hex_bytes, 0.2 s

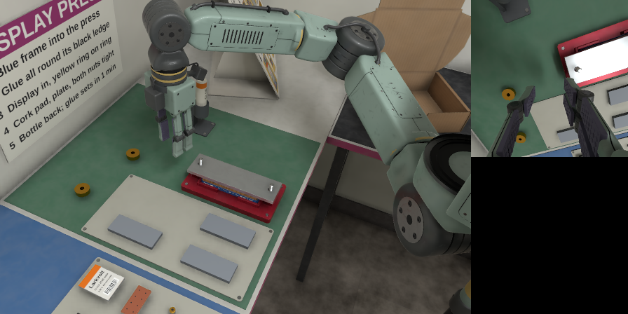R -90 569 641, 1 100 0, 73 -1 -68, 44. Base. Camera 661, 4 69 72, 100 -6 0

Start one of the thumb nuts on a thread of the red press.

75E62784B7FB7F6337A2C800800800
